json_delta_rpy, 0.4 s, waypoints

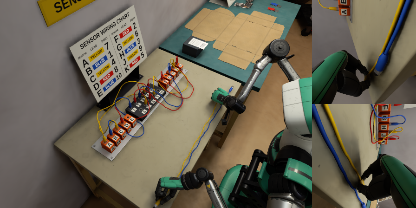R 471 -188 863, 1 -73 -68, 100 0 1, 1, tips 15 36 124, 16 59 126, 6 45 63, -10 42 57, -22 42 52. L 458 463 867, 2 73 -68, -100 2 -2, 0, tips 14 -37 124, 20 -58 126, 6 -45 63, -10 -42 57, -22 -42 51. Base. Camera 346 692 1805, 33 -53 -78, -84 -55 2

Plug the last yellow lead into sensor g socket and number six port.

{"right": {"position": {"x": 13.5, "y": -1.0, "z": 22.2}, "rotation": {"roll": 0.3, "pitch": 0.0, "yaw": -0.3}, "grip": 0.00, "thumb": {"thumb_x": 3.2, "thumb_y": 17.4, "thumb_z": -6.5}, "index": {"index_x": 3.7, "index_y": -19.5, "index_z": -7.5}, "middle": {"middle_x": -0.1, "middle_y": -0.2, "middle_z": -0.3}, "ring": {"ring_x": -0.2, "ring_y": 1.1, "ring_z": -1.1}, "little": {"little_x": 0.3, "little_y": 0.0, "little_z": -0.2}}, "left": {"position": {"x": 11.5, "y": -1.3, "z": 16.2}, "rotation": {"roll": -0.5, "pitch": 0.4, "yaw": 0.0}, "thumb": {"thumb_x": 7.4, "thumb_y": -20.2, "thumb_z": -8.1}, "index": {"index_x": -0.4, "index_y": 22.7, "index_z": -10.1}, "middle": {"middle_x": 0.0, "middle_y": -0.1, "middle_z": -0.2}, "ring": {"ring_x": -1.0, "ring_y": -0.9, "ring_z": -0.9}, "little": {"little_x": 0.3, "little_y": -0.1, "little_z": -0.3}}}
